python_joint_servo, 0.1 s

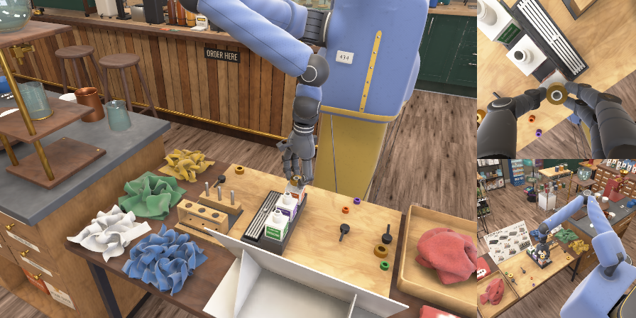R joints 112 25 -117 120 -66 9 -44, 631 -62 141, 0 -2 -100, -69 -72 2, 28, tips 0 -27 176, 15 24 178, -15 22 177. Torso joints 643. Base. Camera 1486 165 803, -74 -38 -56, -45 89 -1
arm.servo_j([1.961, 0.433, -2.048, 2.093, -1.159, 0.158, -0.773])
arm.gripper.move(0.028)
arm.move_thumb(0.000, -0.027, 0.176)
arm.move_index(0.015, 0.024, 0.178)
arm.move_middle(-0.015, 0.022, 0.177)
torso.move(0.643)
base.move(0.000, 0.000, 0.000)

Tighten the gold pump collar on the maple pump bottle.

arm.servo_j([1.960, 0.432, -2.048, 2.088, -1.164, 0.168, -0.356])
arm.gripper.move(0.013)
arm.move_thumb(0.000, -0.016, 0.173)
arm.move_index(0.015, 0.016, 0.175)
arm.move_middle(-0.015, 0.016, 0.176)
